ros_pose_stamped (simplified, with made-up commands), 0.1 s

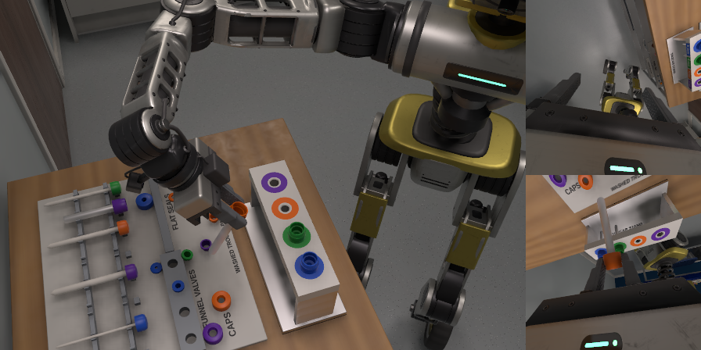R 432 -293 229, -23 49 -84, -87 -48 -4, 29. L 307 149 382, 0 0 -100, 0 -100 0, 110. Base. Camera 848 -81 910, -57 -23 -79, -37 93 0
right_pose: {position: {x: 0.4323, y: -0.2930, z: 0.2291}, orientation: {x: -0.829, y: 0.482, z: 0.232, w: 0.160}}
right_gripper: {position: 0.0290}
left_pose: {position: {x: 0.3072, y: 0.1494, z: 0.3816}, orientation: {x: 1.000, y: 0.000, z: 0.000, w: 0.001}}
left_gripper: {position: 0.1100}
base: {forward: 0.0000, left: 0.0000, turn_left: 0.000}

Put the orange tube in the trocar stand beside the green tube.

right_pose: {position: {x: 0.4025, y: -0.2797, z: 0.2449}, orientation: {x: -0.800, y: 0.479, z: 0.303, w: 0.197}}
right_gripper: {position: 0.0000}
left_pose: {position: {x: 0.3071, y: 0.1494, z: 0.3817}, orientation: {x: 1.000, y: 0.000, z: 0.000, w: 0.000}}
base: {forward: -0.0002, left: 0.0000, turn_left: 0.000}
